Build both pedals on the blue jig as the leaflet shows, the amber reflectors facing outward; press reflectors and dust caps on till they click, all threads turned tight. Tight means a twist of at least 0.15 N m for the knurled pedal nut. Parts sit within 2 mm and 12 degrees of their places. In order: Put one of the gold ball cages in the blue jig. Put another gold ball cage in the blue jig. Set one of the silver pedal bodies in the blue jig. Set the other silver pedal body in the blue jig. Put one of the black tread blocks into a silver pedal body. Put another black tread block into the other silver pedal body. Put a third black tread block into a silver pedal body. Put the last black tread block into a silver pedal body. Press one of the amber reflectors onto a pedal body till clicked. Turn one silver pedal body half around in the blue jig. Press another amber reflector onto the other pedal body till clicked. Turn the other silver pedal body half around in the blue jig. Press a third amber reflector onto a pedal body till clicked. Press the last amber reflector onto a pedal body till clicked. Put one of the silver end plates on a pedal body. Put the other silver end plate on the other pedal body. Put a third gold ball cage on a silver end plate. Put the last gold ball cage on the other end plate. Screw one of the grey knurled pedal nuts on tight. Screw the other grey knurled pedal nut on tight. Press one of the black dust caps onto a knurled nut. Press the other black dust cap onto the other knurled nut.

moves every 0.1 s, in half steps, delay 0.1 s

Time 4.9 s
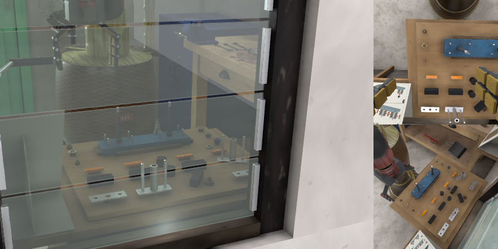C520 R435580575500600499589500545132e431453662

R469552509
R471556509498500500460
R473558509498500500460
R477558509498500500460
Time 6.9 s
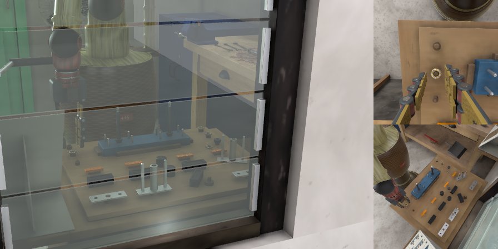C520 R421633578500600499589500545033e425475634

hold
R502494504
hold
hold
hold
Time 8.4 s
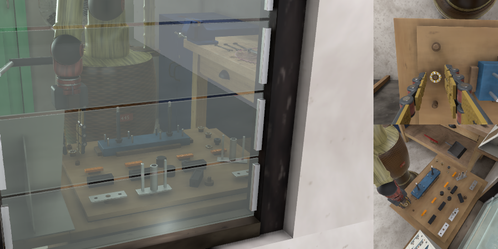C520 R422638578500600499589501545033e425478631

hold
hold
hold
hold
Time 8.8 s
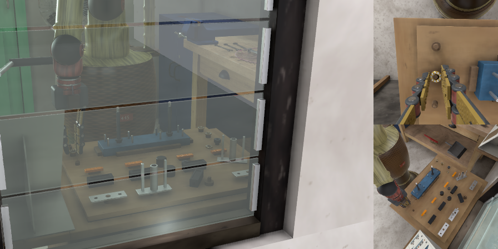C520 R422638578500600499589501545021e425478631

hold
hold
hold
R500474502
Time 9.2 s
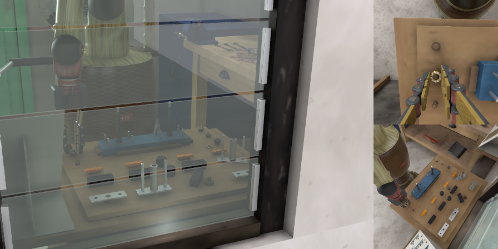C520 R422638578500600499589501545020e425478631

R502450504
R506420505
R513408510
R529402511
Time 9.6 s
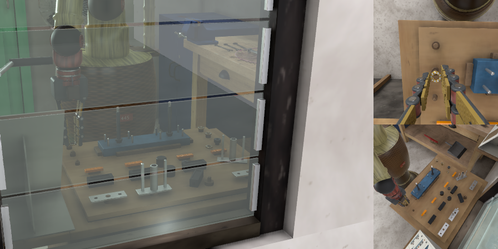C520 R422630578500600499589501545020e426473637

R546410519
R565426527
R577440533
R586454538
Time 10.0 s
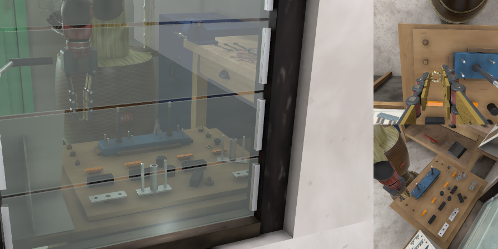C520 R430612581499600498589501545020e430462650

R587462536
R579472535
R565482527500500498500
R542498519
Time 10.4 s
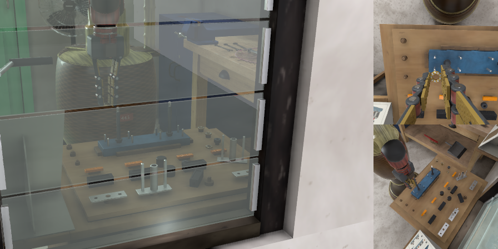C520 R447604588499600498589502545020e437457658

R521510510
hold
hold
hold
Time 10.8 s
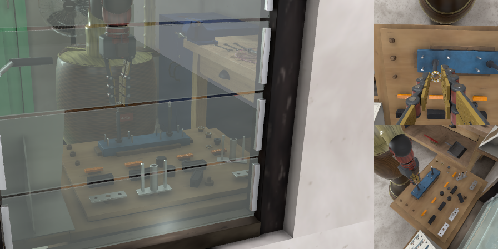C520 R454605591500600499589501545020e439457659

hold
R500498502
hold
hold
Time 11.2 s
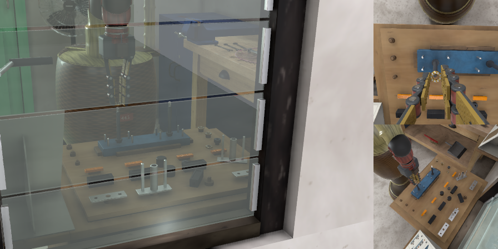C520 R453605591500600499589501545020e439457659

R498498500
hold
hold
hold
R496504502498500498500
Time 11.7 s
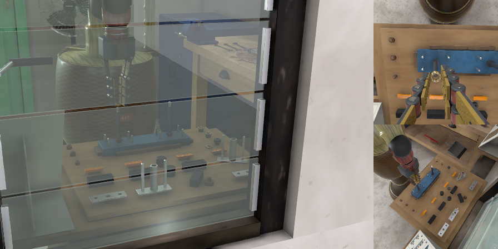C520 R453605590500600499589501545020e439458659

R494512501496500496500
R496522502
R498528502498500498500
R500536502
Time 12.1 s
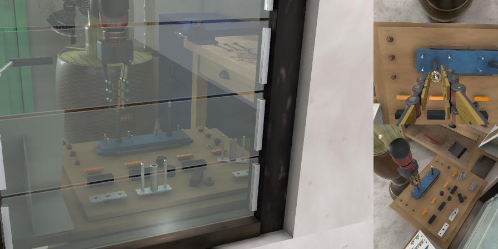C520 R453609590502600497589500545020e439458658

R498544502
R498560504
R498572504
R498568504
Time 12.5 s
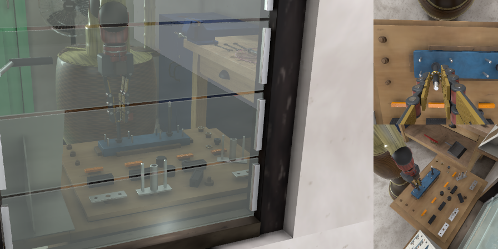C520 R453620590502600497589499545020e440463651

R498554504
R498534504
R498520504
R498508504
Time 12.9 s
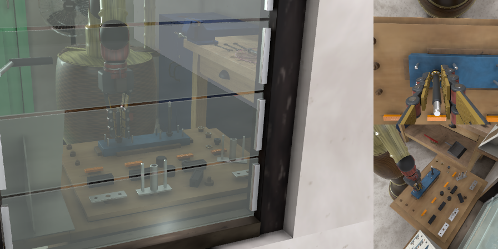C520 R453630590502600497589499545020e441470643

R498502504
hold
hold
R498498504500500500511
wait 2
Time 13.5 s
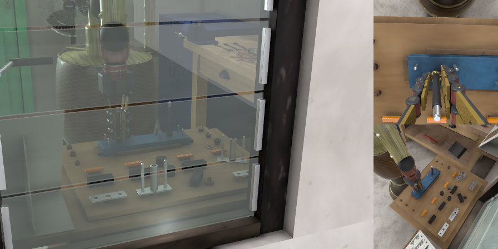C520 R453631590502600497589499545020e442470642

hold
hold
hold
hold
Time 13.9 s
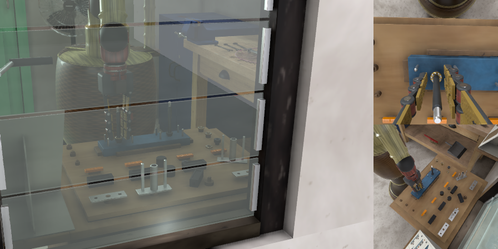C520 R453631590502600497589499545031e442471642

hold
R500482502
R500458502
R500426500
R498400502
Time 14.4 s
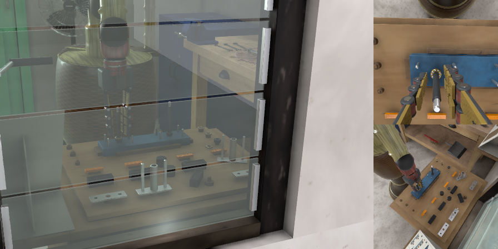C520 R453626590502600497589500545031e441468645

R500384500
R502382502
R517388508502500500500
R540402519
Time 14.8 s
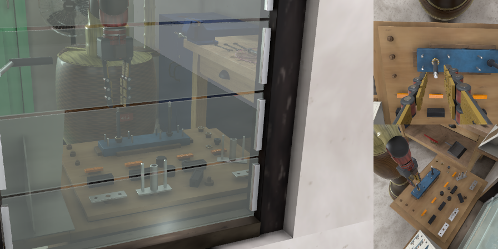C520 R453604591502600496589500545031e438457659

R567430532
R590468542
R601504548502500500503
R603526548
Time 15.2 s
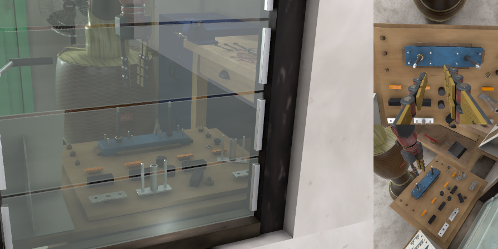C520 R468592597502600497589500545031e440452671

R599536547502500500500
R597540547
R597544549502500498500
R597544547
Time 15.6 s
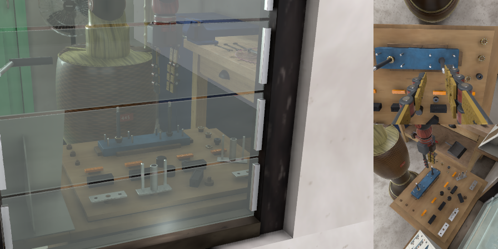C520 R489600606500600497589501545034e449454669

R595546547502500498500
R596548545
R588560544
R576574539
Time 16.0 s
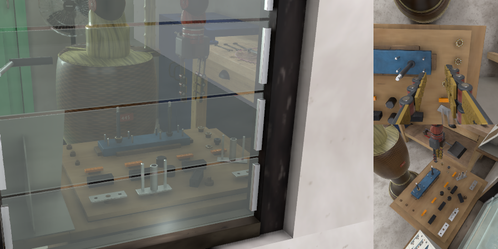C520 R509610615500600498589501545034e462460666

R557582531
R536582518
R519570510500500498500
R506552505
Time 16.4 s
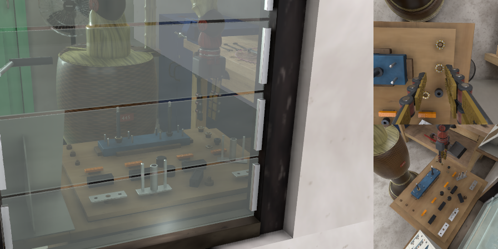C520 R520627620500600499589501545034e475469661

R500528504
R498510504
hold
hold
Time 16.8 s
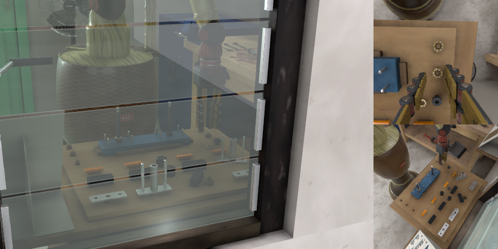C520 R520632620500600499589500545034e479474658

R498498500
hold
hold
R494496499
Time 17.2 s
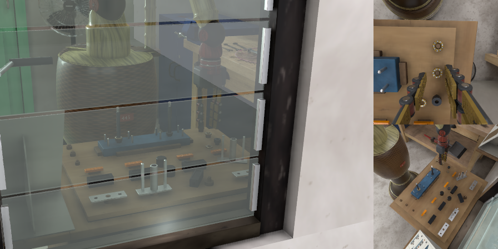C520 R520632620500600499589500545034e479474658

hold
hold
hold
R502512502
R506524503502500500500
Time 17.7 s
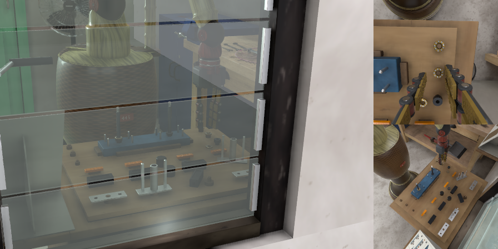C520 R520632620500600499589500545034e479474658

R506528503
R502518500
R498508502
hold
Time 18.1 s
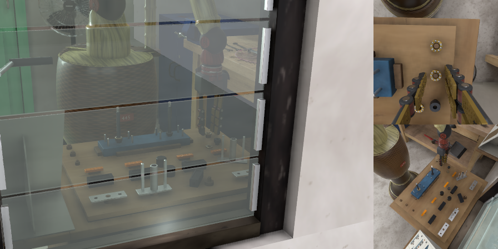C520 R521638620500600500589500545034e482478656

hold
R498496502500500498466
hold
hold
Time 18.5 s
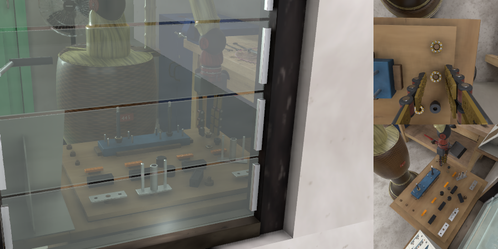C520 R521638620501600500589500545034e482478656

hold
hold
hold
hold
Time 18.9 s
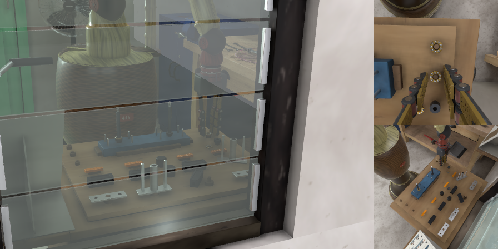C520 R521638620501600500589499545025e482478656

hold
hold
hold
hold
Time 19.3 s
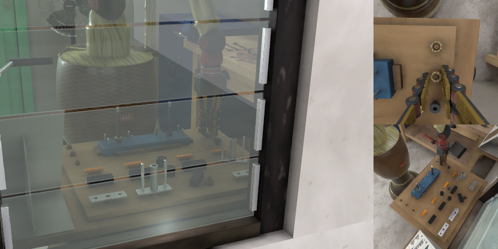C520 R521638620501600500589499545020e482478656

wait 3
R498496502
hold
hold
R496474502
R496450502
R494420499
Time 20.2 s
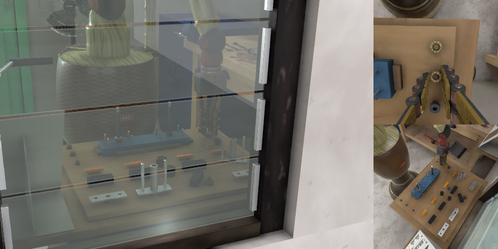C520 R521637620501600500589500545020e482477656

R487406494
R471402487
R454410479
R437424471
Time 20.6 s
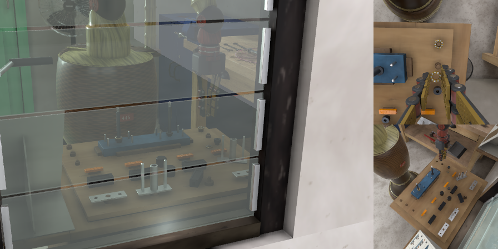C520 R519620619501600499589499545020e472466663

R424438463
R414454460
R412464458
R422472463
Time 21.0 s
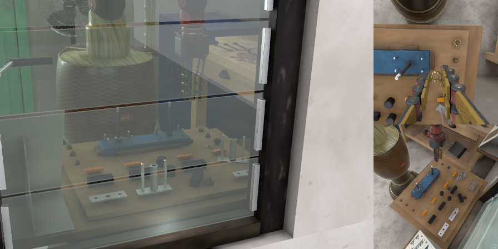C520 R504607613502600500589498545020e460459666

R435480471
R458496483
R477510491
R490510497
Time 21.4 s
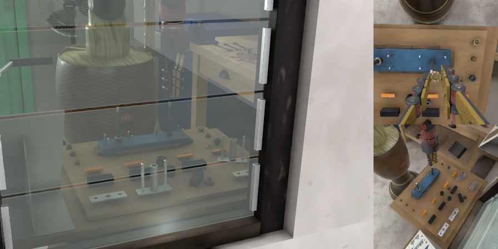C520 R491603607502600500589499545020e453457666

hold
hold
hold
R496504502496500498500
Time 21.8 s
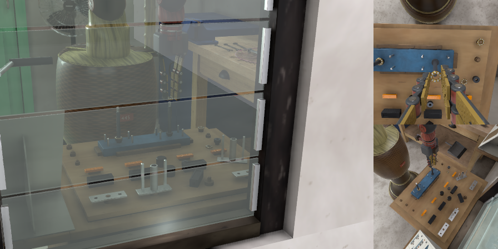C520 R491605606501600499589500545020e453457666

R494514499492500497500
R494524499492500497500
R496528500
R498534502
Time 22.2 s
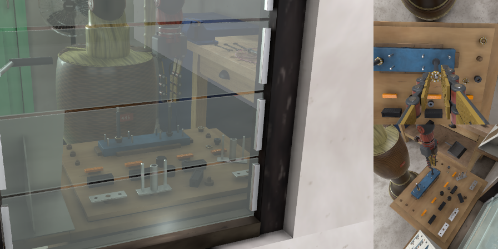C520 R490608606502600496589500545020e453458665

R498542502
R496560502
R496574502
R496570502
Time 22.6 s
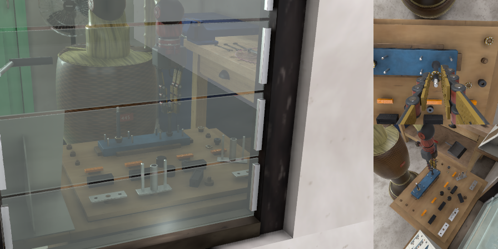C520 R490617606502600495589500545020e457462660

R498558504
R498538504
R496522502
R496508502
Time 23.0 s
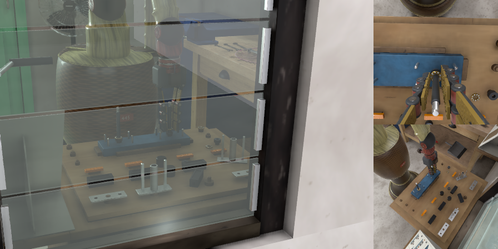C520 R490630606502600496589500545020e462470652

hold
hold
R498500502500500500511
hold
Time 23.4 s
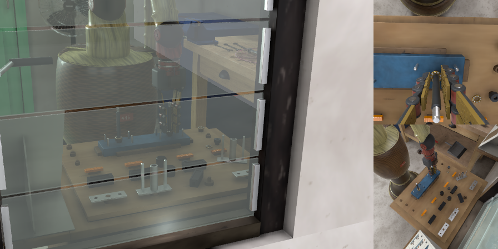C520 R490631606502600495589500545020e462470652

hold
hold
R498496502
hold
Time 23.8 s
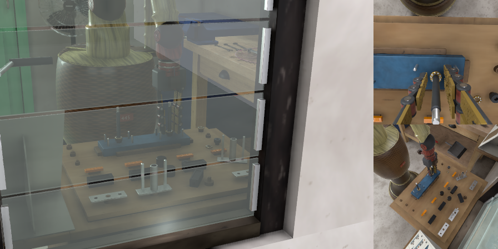C520 R490632606502600495589500545031e462471652

R496482502
R496458500
R511444491500492500500
R535452476502478500500
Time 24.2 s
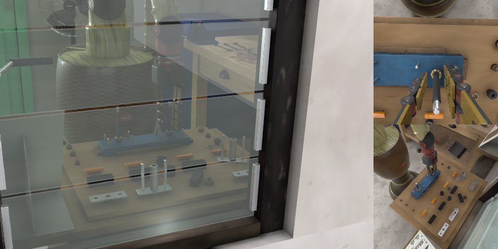C520 R490627606502600495589500545031e461468654

R555468462502466500500
R563482455502462502500
R565488455502460500500
R565488457500458500500
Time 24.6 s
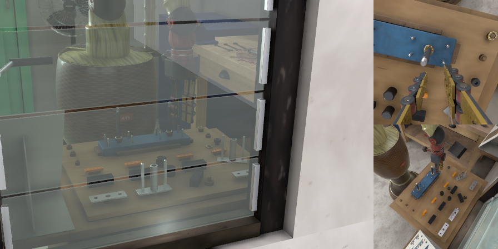C520 R501621598502600497576501565031e463468653

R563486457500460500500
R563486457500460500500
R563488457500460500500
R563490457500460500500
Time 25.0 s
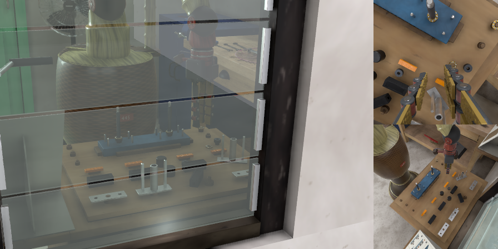C520 R515619589502600498554501584031e470472648

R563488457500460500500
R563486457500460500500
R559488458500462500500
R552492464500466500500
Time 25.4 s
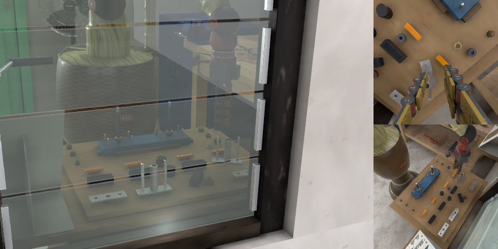C520 R528617580501600499529501596031e477478643

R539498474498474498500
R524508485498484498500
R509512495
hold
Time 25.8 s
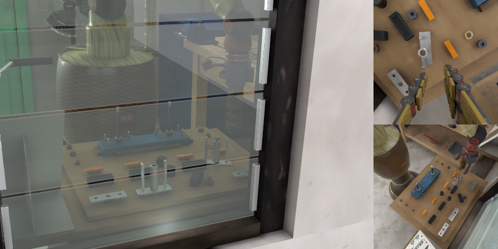C520 R536618575501600499513501599031e482483640

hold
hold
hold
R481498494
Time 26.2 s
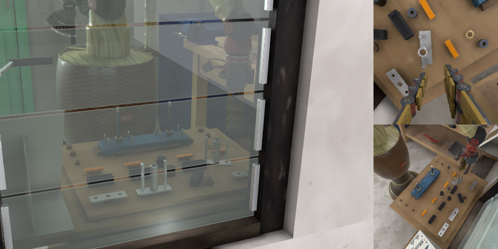C520 R536619575501600499513501599031e482484639

R463496488500498500500
R450496482
R450494482
R459496487
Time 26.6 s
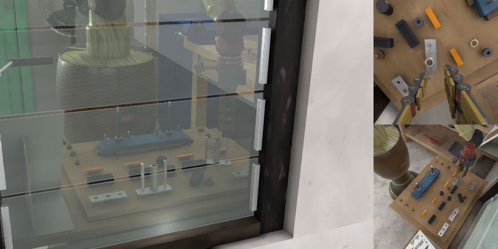C520 R529619572501600499512501599031e480483638

R473496493
R486496498
hold
hold
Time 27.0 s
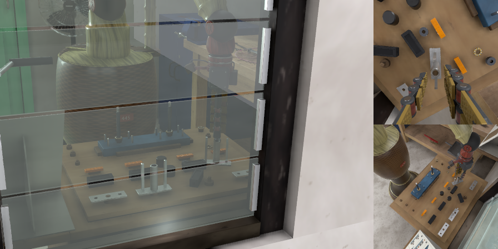C520 R524619571501600499512501599031e477482637

hold
R496514500
R496530500500498502500
R496540502
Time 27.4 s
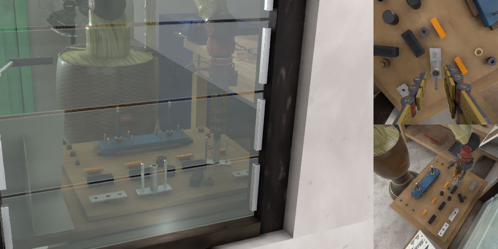C520 R524621571501600499512501599031e477483637

R498536500
R496528502
R496518502
hold
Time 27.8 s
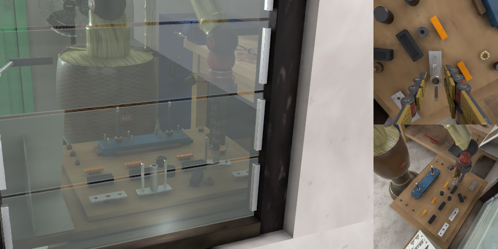C520 R524628570500600499511501599031e479487634

R498500502
hold
R498496500500500500469
hold
hold
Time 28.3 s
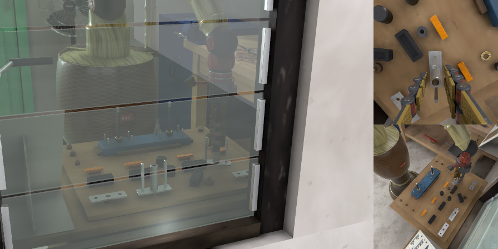C520 R524629570500600499511501599031e479488634

R498498502
hold
hold
hold
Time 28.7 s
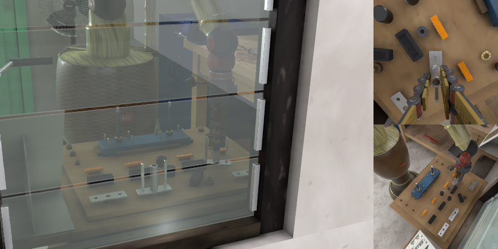C520 R524629570500600499511501599017e479488634

hold
hold
hold
hold
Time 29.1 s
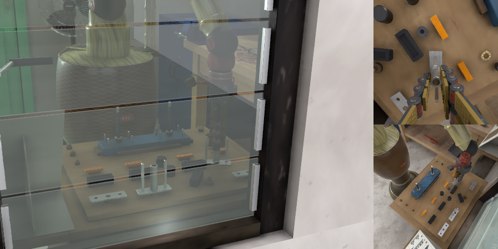C520 R524629570500600499511501599016e479488634

hold
R493470505
R489444511500496500500
R468424531500488498500
R446424552500478500500
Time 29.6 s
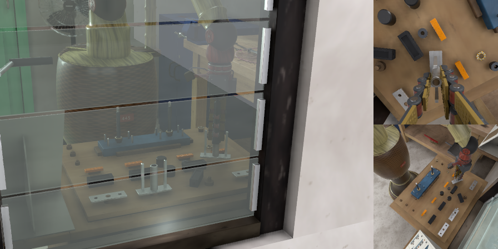C520 R523623572500600498509501600016e478485636

R432428567500472500500
R430432571502470500500
R430438571502470502500
R430436569502470502500
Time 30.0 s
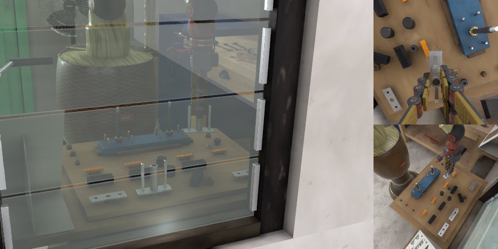C520 R510609585501600498490502599016e467470649

R430436571502470502500
R430438571502470502500
R434444565502474502500
R446454554502478502500
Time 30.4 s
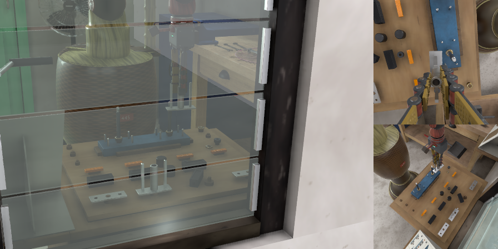C520 R497597600501600497469503595016e455458664

R462478534502484500500
R478500518
R491508507502496500500
Re510498487
